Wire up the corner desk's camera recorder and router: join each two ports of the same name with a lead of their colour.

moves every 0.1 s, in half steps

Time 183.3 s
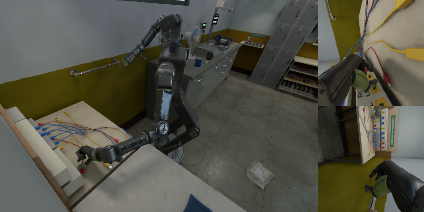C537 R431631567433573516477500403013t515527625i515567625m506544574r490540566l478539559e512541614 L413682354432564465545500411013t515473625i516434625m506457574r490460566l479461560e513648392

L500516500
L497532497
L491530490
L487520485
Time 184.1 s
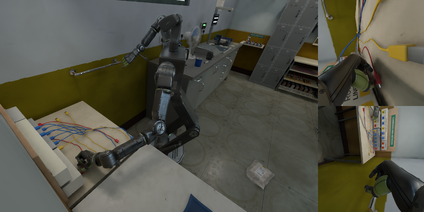C537 R431631567433573516477500403013t515527625i515567625m506544574r490540566l478539559e512541614 L412691353432564465545500411014t513474625i516434625m506457574r490460566l479461560e509648393

L525502528t502498499
L523498529t503498499
L516480520t504498500
L509464510500496500500
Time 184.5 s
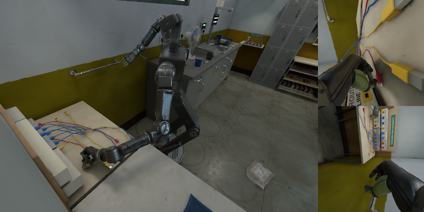C537 R431631567434573516477500403013t515527625i515567625m506544574r490540566l478539559e512541614 L416688358432564465546500411012t516472624i516434625m506457574r490460566l479461560e516651396

L503470503502484499500t501500500
L501486504504472499500
L501492502504466501500t499501500
L501492502502464501500
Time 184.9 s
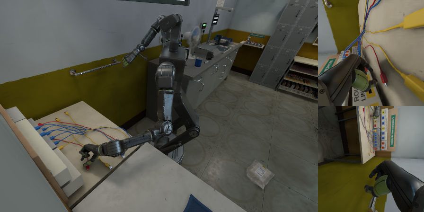C537 R431631567434573516477500403013t515527625i515567625m506544574r490540566l478539559e512541614 L416685357441565453564502423012t516473624i516434625m506457574r490460566l479461560e520653398

L501494502502464499500
L498496501504464499500
L498494499504464499500e489526541
L500494500502462499500
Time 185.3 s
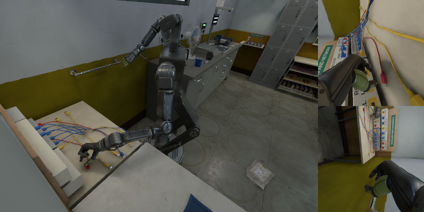C537 R431631567433573516477500403013t515527625i515567625m506544574r490540566l478539559e512541614 L416684357456567440582502443013t515473624i516434625m506457574r490460566l479461560e520657405

L500496500502462499500
L499496498502464499500
L501496498504464499500
L501494498504462499500e449520564
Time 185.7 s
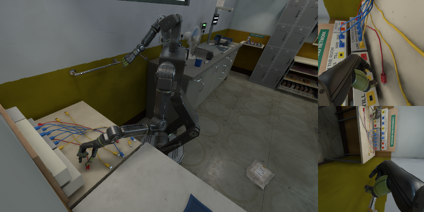C537 R431631567433573516477500403013t515527625i515567625m506544574r490540566l478539559e512541614 L417684356475569432595503468013t515473624i516434625m506457574r490460566l479461560e513663417

L499496496502462499500
L499496498502462499500e454508550
L499496498504462499500e464500529
L499494496504464499500e471498514
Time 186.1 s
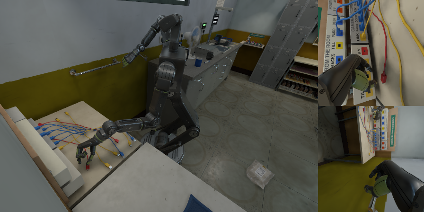C537 R431631567434573516477500403013t515527625i515567625m506544574r490540566l478539559e512541614 L417683356495571430600503496013t515473624i516434625m506457574r490460566l479461560e503665427

L501496496501464498500e473496508
L499496496501464498500e471494502
L499494496504462499500e468492503
L501494496504462499500e465490501
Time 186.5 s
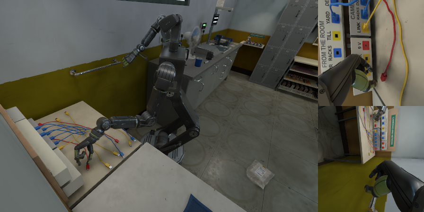C537 R431631567434573516477500403013t515527625i515567625m506544574r490540566l478539559e512541614 L417683355515572433597501524013t515473624i516434625m506457574r490460566l479461560e497664428

L501496496502464499500e465488500
L500496494502468499500
L501496496502474501500
L500496500502482501500
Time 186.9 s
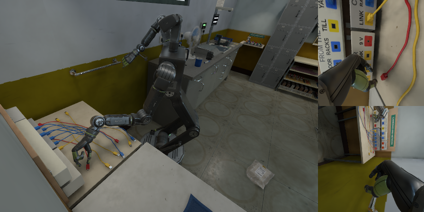C537 R431631567434573516477500403013t515527625i515567625m506544574r490540566l478539559e512541614 L417683355530573439590501544013t515473624i516434625m506457574r490460566l479461560e489661429

hold
hold
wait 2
L502498499
L501498498
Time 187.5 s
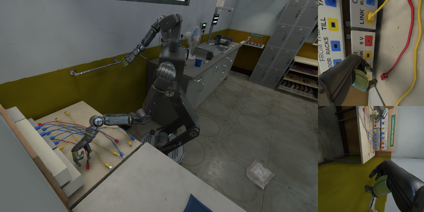C537 R431631567434573516477500403013t515527625i515567625m506544574r490540566l478539559e512541614 L417682355531573439589501546013t515473624i516434625m506457574r490460566l479461560e488661430

hold
hold
hold
L505506505500506500500
L510514507499512498500
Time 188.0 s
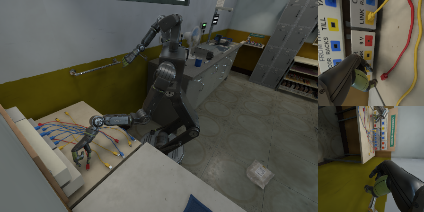C537 R431631567434573516477500403013t515527625i515567625m506544574r490540566l478539559e512541614 L417683355530573439590500544013t515473624i516434625m506457574r490460566l479461560e489661430

L513518511499516498500e542512486
L512520513500518500500e551512473
L508520508500512500500e536508482
L503522503
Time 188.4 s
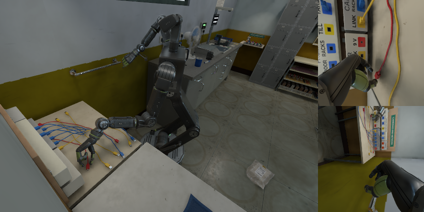C537 R431631567433573516477500403013t515527625i515567625m506544574r490540566l478539559e512541614 L419688357524573436594500534013t515473624i516434625m506457574r490460566l479461560e497663426

L500520500
L500516500
L502508499
hold
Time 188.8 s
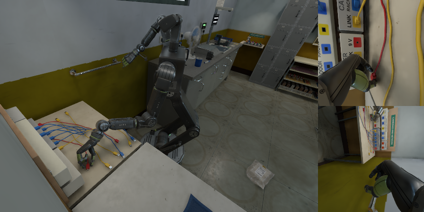C537 R431631567434573516477500403013t515527625i515567625m506544574r490540566l478539559e512541614 L419691357524573436594500534013t514473624i515434625m506457574r490460566l479461560e498664427

hold
hold
L504500499t501495500i500504500
L504498501
Li500505500
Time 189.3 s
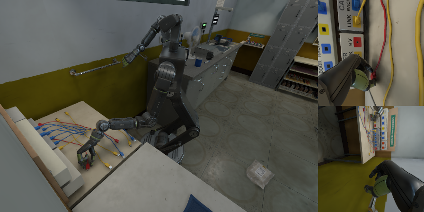C537 R431631567434573516477500403013t515527625i515567625m506544574r490540566l478539559e512541614 L419691357524573436594500534009t515470624i515436625m506457574r490460566l479461560e498664427

L502498499t500496500i500505500
Lt500496500i500505500
L502494499t501496500i501506500
L504478501500502500500t501494498i501507498
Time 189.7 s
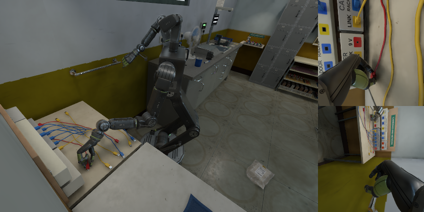C537 R431631567434573516477500403013t515527625i515567625m506544574r490540566l478539559e512541614 L419691357524573436594500534004t515467625i515440626m506457574r490460566l479461560e498664427

L508460506500506500500t502482493i503518492m500500498r500500497l500500498
L517448518501518502500t502480492i503519491m500500497l501500497
L525444530500530500500t501484495i502514495m500500497r500500497
L524448535500534500500t502483494i503516494m500500497r500500497l501499497
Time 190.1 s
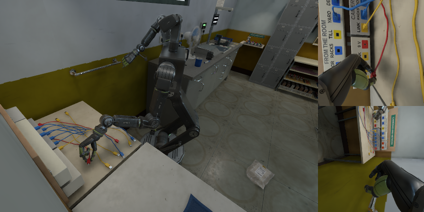C537 R431631567434573516477500403013t515527625i515567625m506544574r490540566l478539559e512541614 L422681361515573433598500522002t515466624i516441625m506457571r490460563l479461557e504665424

L514458536500536500500t502480492i503519492m500500497r500500497
L497472534500536500500t503477491i505523490m500500497r500500497l500500498
L482486532500536500500t503474489i505526488m500500497r500500497l500500498
L471498531500536500500t503476490i505525489m500500497l500500498
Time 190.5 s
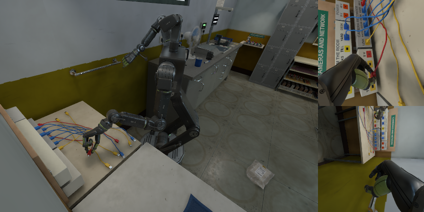C537 R431631567433573516477500403013t515527625i515567625m506544574r490540566l478539559e512541614 L421675368496573432600500495002t515465624i516441625m507456568r491460560l479461554e513664419

L465504531500538500500t502484494i503517493m500500497r500499497l500499498
L462506529500538500500t502486495i503515494m500500497l500499498
L462506529500536500500t502483494i503518493m500500497r499499498
L461504530500536500500t503478492i504521491m500499498r499499499l500499499
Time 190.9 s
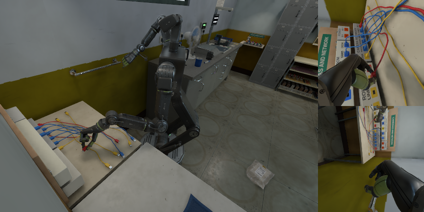C537 R431631567433573516477500403013t515527625i515567625m506544574r490540566l478539559e512541614 L412676375478573435594500467002t515466624i516441625m507456564r490459557l479459552e514661411

L459506526500536500500t503475490i504524489
L459512509500534500500t503472488i504527487m500499499r500498499l500499499
L458518491502532499500t505470486i503530484
L464518477502522501500t507469485i504532483
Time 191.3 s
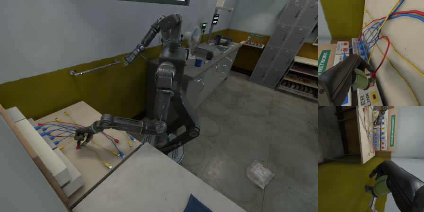C537 R431631567433573516477500403013t515527625i515567625m506544574r490540566l478539559e512541614 L402679377462573443583499444002t513465623i517441625m507455563r490457556l478458551e511654401

L476516474501512502500
L489508484t507471487i505528486
L498500494500502500500t506479492i504521491
Lt505487496i502514495m500499499
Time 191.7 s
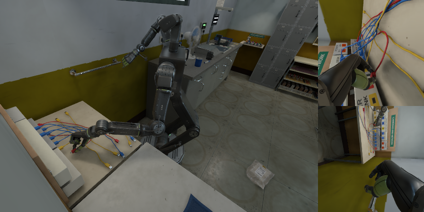C537 R431631567434573516477500403013t515527625i515567625m506544574r490540566l478539559e512541614 L398682373459573446580500440002t514465624i518441625m507455562r490457556l478458551e509651397

hold
Li499515494
Lt503485495i501514495m500501501
hold
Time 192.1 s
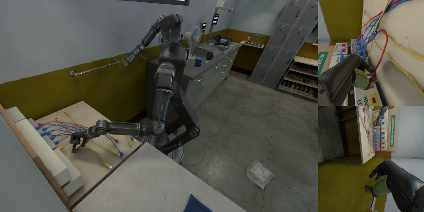C537 R431631567434573516477500403013t515527625i515567625m506544574r490540566l478539559e512541614 L399682373459573446580500439004t516466624i516441625m507454562r490457556l478458551e509651397

hold
L495494489500502500500
L485490477499504498500
L482490474
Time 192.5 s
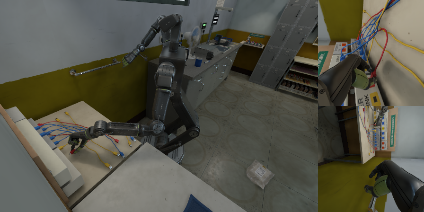C537 R431631567433573516477500403013t515527625i515567625m506544574r490540566l478539559e512541614 L397681371459573446579499438003t516466624i516441625m507455562r490457556l478458551e507650395

L485494477499502498500
L489496484
L493494491500500500500
L498496494
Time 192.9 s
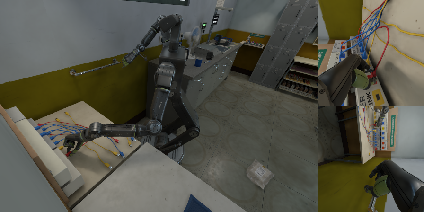C537 R431631567434573516477500403013t515527625i515567625m506544574r490540566l478539559e512541614 L394681367459574446578498438003t516466624i516441625m507455562r490457556l478458551e503647393

L498496494e493502504
L496496493
L496498493t500485495
Lt499482494i503518493
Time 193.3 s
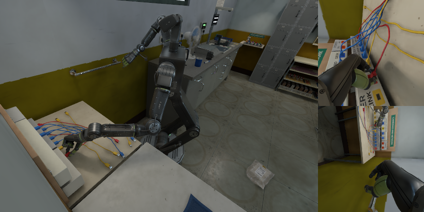C537 R431631567434573516477500403013t515527625i515567625m506544574r490540566l478539559e512541614 L393681366459574447578498438003t518466624i516441625m507455562r490457556l478458551e502647393

Lt499479492i504522491
Lt500476490i505525489
Lt500473488i505528487
Lt501469485i507532483
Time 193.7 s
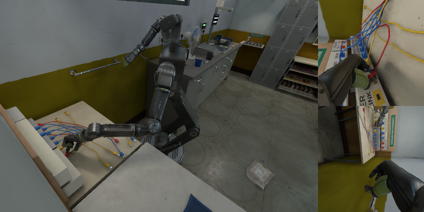C537 R431631567433573516477500403013t515527625i515567625m506544574r490540566l478539559e512541614 L393681366459574447578498438002t518465624i516441625m507455562r490457556l478458551e502647393

L502498493499504502500
L504498493499506502500
L501498489498504501500
L498496486
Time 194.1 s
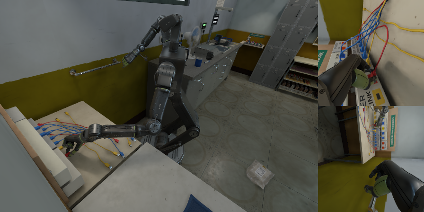C537 R431631567433573516477500403013t515527625i515567625m506544574r490540566l478539559e512541614 L393681366457574448576499435001t517464623i516441625m507455562r490457556l478458551e502646393

L495496483
L498500484
L498498484
hold
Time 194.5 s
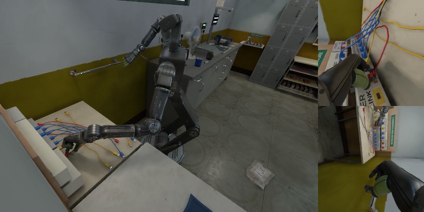C537 R431631568433573516477500403013t515527625i515567625m506544574r490540566l478539559e512541614 L393681365457574448576499435001t517464623i516441625m507455563r490457556l478458551e502646392

Lt500470486
hold
Lt500470485i507533482
L498498484496500501500
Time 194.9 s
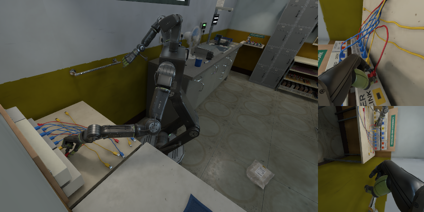C537 R431631568433573516477500403013t515527625i515567625m506544574r490540566l478539559e512541614 L393681365457574448576499435001t517464623i516441625m507455563r490457556l478458551e502646392

L497500482494502500500
L497500480493504498500
L495498481493508496500
L495498481492508494500
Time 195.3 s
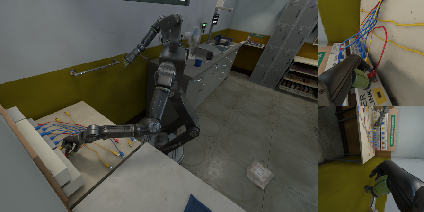C537 R431631568433573516477500403013t515527625i515567625m506544574r490540566l478539559e512541614 L393681364456573448573495431001t516464623i516441625m507455563r490457556l478458551e501644391

L494498479493506496500
L495496476493506496500
L495496474492508494500t503469485
L492498477
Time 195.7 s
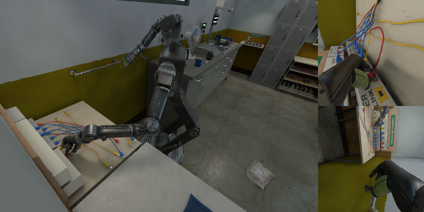C537 R431631568433573515477500403013t515527625i515567625m506544574r490540566l478539559e512541614 L393681364456573448567488427000t517463623i516440625m507455563r490457556l478458551e499642389

L490500480
L496502485502492506500
L501502487505486511500
L504500491508482512500
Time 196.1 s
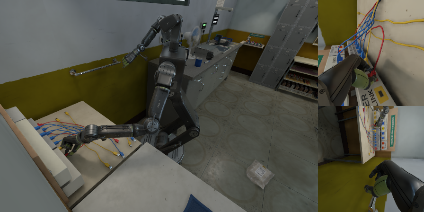C537 R431631568433573516477500403013t515527625i515567625m506544574r490540566l478539559e512541614 L393681364456573448570492429000t518462623i516439625m507455563r490457556l478458551e500643390

L504500493508482512500
hold
hold
hold
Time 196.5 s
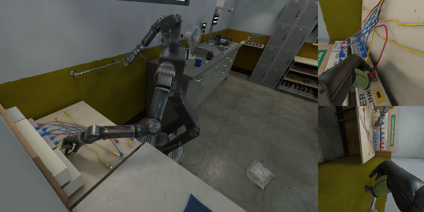C537 R431631568434573516477500403013t515527625i515567625m506544574r490540566l478539559e512541614 L393681364456573447576498435000t516463623i516439625m507455563r490457556l478458551e502646392

L500498494t502484494i503519493
L501498498t501500500i500501500
L501498498t500502500i500498500
L502496499t500504500i500496500
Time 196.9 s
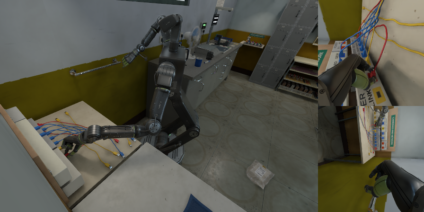C537 R431631567433573516477500403013t515527625i515567625m506544574r490540566l478539559e512541614 L393681364456572447576498435004t516465623i516436626m507455563r490457556l478458551e502646392

L511488511t500507500i500496499m500500502r500501502l500501501
L524478526500498500500t499507501i499496500m500501507r500503503l501502505
L539470543500494500500i499499500m500502508r500502506l500501504
L548466547500488500500m500502505r500501504l501502504
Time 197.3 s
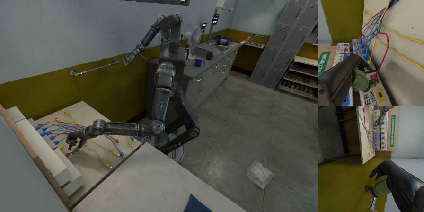C537 R431631567434573516477500403013t515527625i515567625m506544574r490540566l478539559e512541614 L399676370458572445578498437012t515472624i515433626m507457570r490460560l478460555e508647392

L547476528501476502500m500501503l500501504e533532535
L538488504501466502500m500500502r500500502l501501504e517536545
L533496493500464500500r500500502e507534546
L532498489500464500500m499500502r500500502
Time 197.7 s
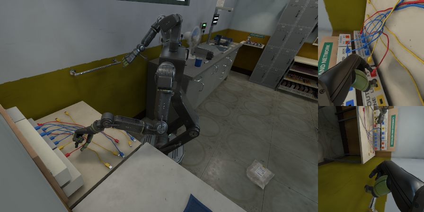C537 R431631567434573516477500403013t515527625i515567625m506544574r490540566l478539559e512541614 L408674371472572437591499458012t515472624i515433626m507458572r490460563l479461559e513655401

L532498489500464500500m499499502r500500502l500500501
L533498491500462500500r500500502
L532498489500462500500r500500502
L532498489500464500500m500499501
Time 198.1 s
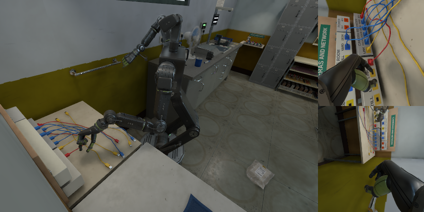C537 R431631567434573516477500403013t515527625i515567625m506544574r490540566l478539559e512541614 L415674369490573432599499485013t515472624i515433626m506457573r490460565l479461560e512660411

L532498489500464500500
L532498489500464500500
L532498489500464500500
L530498489501464502500
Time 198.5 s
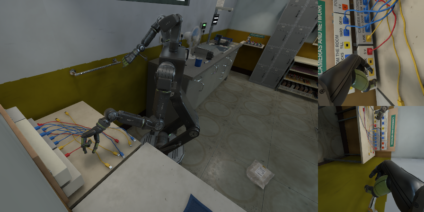C537 R431631567433573516477500403013t515527625i515567625m506544574r490540566l478539559e512541614 L423674366509573432599500512013t515472624i515433626m506456574r490460566l479461560e509663419

L530498488500462500500
L532498487500462500500
L532498487500464500500
L532498487500464500500
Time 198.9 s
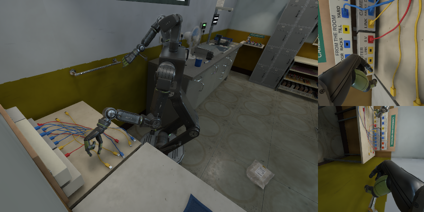C537 R431631567434573516477500403013t515527625i515567625m506544574r490540566l478539559e512541614 L430674364527573437592500539013t515472624i515433626m506456574r490460566l479461560e505665425

L532500487500464500500
L532500487500464500500e483498507
L534498486500464500500e489496491
L534498486500464500500e485494492
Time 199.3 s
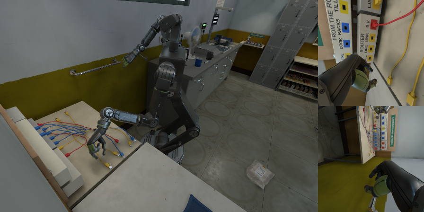C537 R431631567434573516477500403013t515527625i515567625m506544574r490540566l478539559e512541614 L438674361543573447578500563013t515472624i515433626m506456574r490460566l479461560e501664427

L530502488500464500500
L525508487501464502500
L518522491501466502500
L509534493500468500500
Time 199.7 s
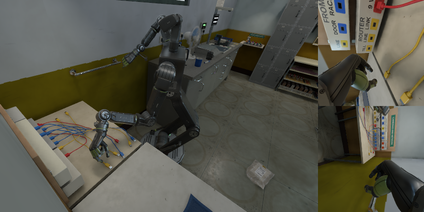C537 R431631567434573516477500403013t515527625i515567625m506544574r490540566l478539559e512541614 L443678360555573460558500581013t515472624i515433626m506456574r490460566l479461560e496663428

L503534497500474500500
L501526498500484500500
L502512499500492500500
L502502499
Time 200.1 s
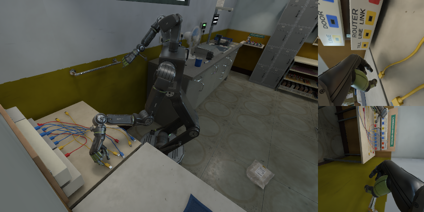C537 R431631567434573516477500403013t515527625i515567625m506544574r490540566l478539559e512541614 L443682359559573467549500587013t515472624i515433626m506456574r490460566l479461560e492662429

hold
L502498499
L502500499
L505514496500504500500
L509530495502506499500
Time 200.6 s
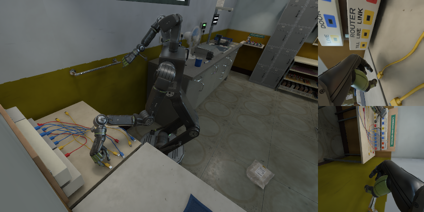C537 R431631567434573516477500403013t515527625i515567625m506544574r490540566l478539559e512541614 L444685359559573466550500586013t515472624i515433626m506456574r490460566l479461560e493663429

L508530498
L504524499
L502522499
L502518499
